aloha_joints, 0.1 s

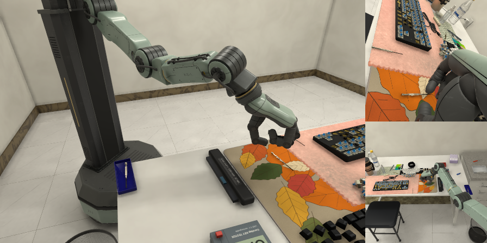R joints 21 62 43 22 -73 -38, 874 -205 51, 5 -3 -100, 96 28 4, 9, tips 22 37 129, 24 77 130, 8 53 89, -13 48 79. Torso joints 412. Camera 935 -766 432, -45 74 -49, 86 50 -4
[0.360, 1.087, 0.753, 0.383, -1.266, -0.668, 0.08, 0.022, 0.037, 0.129, 0.024, 0.077, 0.130, 0.008, 0.053, 0.089, -0.013, 0.048, 0.079, 0.412]

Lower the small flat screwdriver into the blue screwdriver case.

[0.330, 1.134, 0.639, 0.354, -1.172, -0.634, 0.08, 0.022, 0.037, 0.129, 0.024, 0.077, 0.130, 0.008, 0.053, 0.089, -0.013, 0.048, 0.079, 0.412]
